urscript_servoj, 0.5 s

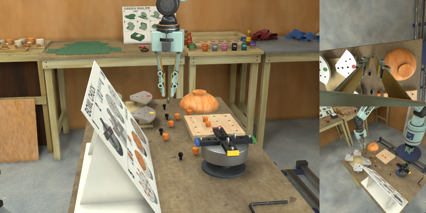R joints 12 49 80 0 51 93, 921 -192 56, 0 0 -100, -96 26 0, 22. Torso joints 30. Base. Camera 1117 1251 507, -11 -94 -34, -99 11 -1
servoj([0.2115, 0.8478, 1.4014, -0.0014, 0.8929, 1.6273])
rq_move(224)
set_torso([0.030])
set_base([0.000, 0.000, 0.0000])

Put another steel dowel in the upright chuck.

servoj([0.2098, 0.8619, 1.4133, -0.0013, 0.8676, 1.6292])
set_base([0.000, 0.000, 0.0002])
